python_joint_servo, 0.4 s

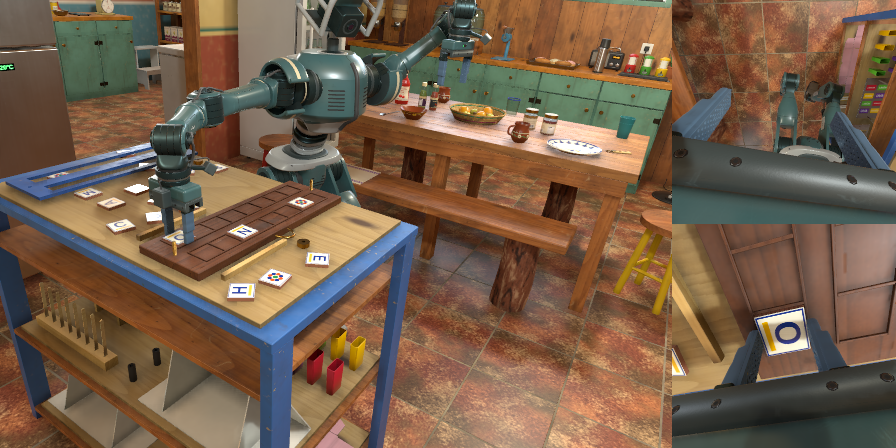R joints 82 76 -77 38 -94 92 37, 364 -725 51, 0 1 -100, 97 25 0, 49. L joints 153 49 -119 107 -47 100 -128, 349 228 310, 0 0 -100, 0 -100 0, 110. Torso joints 337. Base. Camera 1274 -1145 557, -64 63 -43, 67 74 7
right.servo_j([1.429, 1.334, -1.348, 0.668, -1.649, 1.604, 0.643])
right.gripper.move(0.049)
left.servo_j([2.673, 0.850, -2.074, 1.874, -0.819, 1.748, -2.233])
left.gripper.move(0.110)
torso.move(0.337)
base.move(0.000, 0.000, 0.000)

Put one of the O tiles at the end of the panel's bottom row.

right.servo_j([1.429, 1.334, -1.348, 0.669, -1.649, 1.604, 0.652])
right.gripper.move(0.060)
